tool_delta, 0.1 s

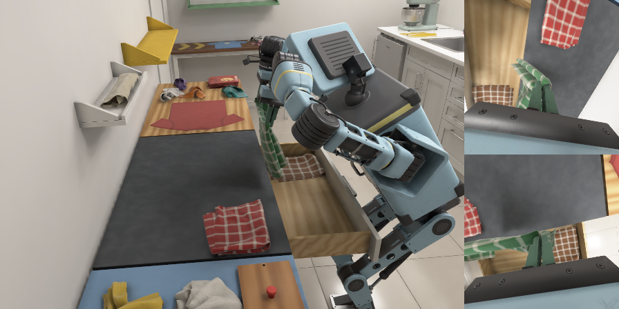R 91 513 1464, -24 97 -1, -6 0 100, 4. L 107 510 1199, -25 97 0, -97 -25 -7, 4. Base. Camera 1600, -2 46 89, 100 4 0

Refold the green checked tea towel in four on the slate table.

R501502500499500500497 L502500500500501499501
